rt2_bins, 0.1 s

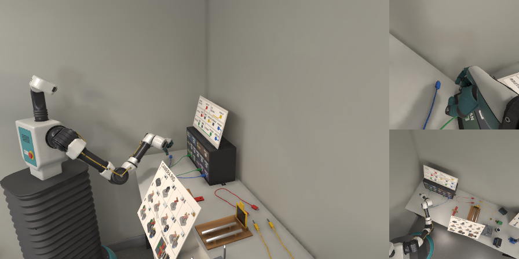R 641 -326 95, 48 1 -88, 71 58 40, 21, tips 17 21 107, 17 72 108, 6 43 74, -10 40 66, -21 39 59. Base. Camera -580 -1407 824, 77 54 -33, 57 -82 -2

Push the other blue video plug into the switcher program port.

0 130 129 124 139 136 113 197 128 128 128 128 128 128 128 128 128 128 128 128 128 128 128 128 128 128
